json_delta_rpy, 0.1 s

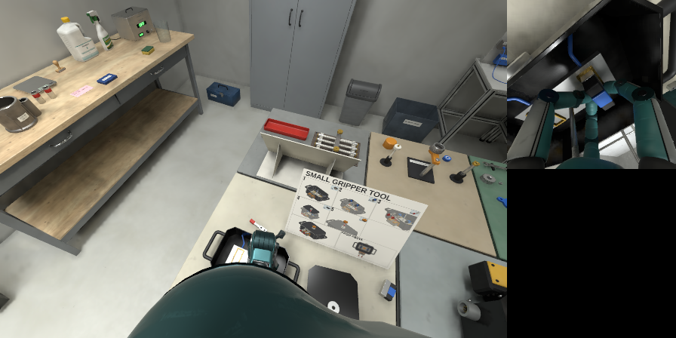R 290 -82 53, -30 5 -95, -94 15 31, 12, tips 0 -6 143, 25 15 151, -6 4 144. Base. Head -12 52. Camera 103 -15 888, 60 -13 -79, -21 -98 0

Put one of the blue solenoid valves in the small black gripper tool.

{"arm": {"position": {"x": 0.1, "y": -0.1, "z": 1.8}, "grip": 0.00}}
